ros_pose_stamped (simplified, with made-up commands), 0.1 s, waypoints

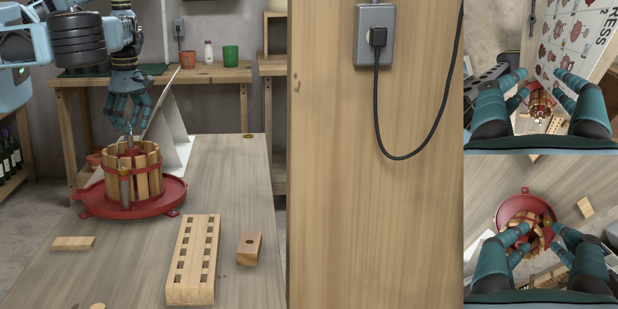R 364 -98 246, 0 0 -100, -77 -64 0, 32, tips 19 -24 131, 19 24 131, -19 24 131, -19 -24 131. L 363 341 351, 0 0 -100, 100 -1 0, 40, tips 18 28 131, 19 -28 131, -19 -28 131, -19 28 131. Base. Camera 387 -1365 596, 16 93 -33, 98 -18 -3
right_pose: {position: {x: 0.3644, y: -0.0981, z: 0.2461}, orientation: {x: -0.905, y: 0.426, z: 0.003, w: 0.000}}
right_gripper: {position: 0.0318}
right_thumb: {thumb_x: 0.0185, thumb_y: -0.0239, thumb_z: 0.1309}
right_index: {index_x: 0.0186, index_y: 0.0242, index_z: 0.1308}
right_middle: {middle_x: -0.0186, middle_y: 0.0241, middle_z: 0.1312}
right_ring: {ring_x: -0.0186, ring_y: -0.0242, ring_z: 0.1310}
left_pose: {position: {x: 0.3628, y: 0.3415, z: 0.3506}, orientation: {x: 0.712, y: 0.702, z: 0.000, w: 0.000}}
left_gripper: {position: 0.0395}
left_thumb: {thumb_x: 0.0184, thumb_y: 0.0281, thumb_z: 0.1312}
left_index: {index_x: 0.0186, index_y: -0.0277, index_z: 0.1308}
left_middle: {middle_x: -0.0186, middle_y: -0.0279, middle_z: 0.1309}
left_ring: {ring_x: -0.0186, ring_y: 0.0278, ring_z: 0.1309}
base: {forward: 0.0000, left: 0.0000, turn_left: 0.000}

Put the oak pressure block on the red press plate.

right_pose: {position: {x: 0.3638, y: -0.0984, z: 0.2312}, orientation: {x: -0.912, y: 0.409, z: 0.002, w: 0.000}}
right_gripper: {position: 0.0325}
right_thumb: {thumb_x: 0.0186, thumb_y: -0.0238, thumb_z: 0.1305}
right_index: {index_x: 0.0186, index_y: 0.0252, index_z: 0.1301}
right_middle: {middle_x: -0.0186, middle_y: 0.0240, middle_z: 0.1313}
right_ring: {ring_x: -0.0186, ring_y: -0.0245, ring_z: 0.1312}
left_pose: {position: {x: 0.3627, y: 0.3418, z: 0.3501}, orientation: {x: 0.709, y: 0.705, z: 0.000, w: -0.001}}
left_gripper: {position: 0.0402}
left_index: {index_x: 0.0186, index_y: -0.0285, index_z: 0.1307}
left_middle: {middle_x: -0.0186, middle_y: -0.0280, middle_z: 0.1309}
left_ring: {ring_x: -0.0186, ring_y: 0.0279, ring_z: 0.1309}
base: {forward: 0.0002, left: 0.0002, turn_left: 0.000}
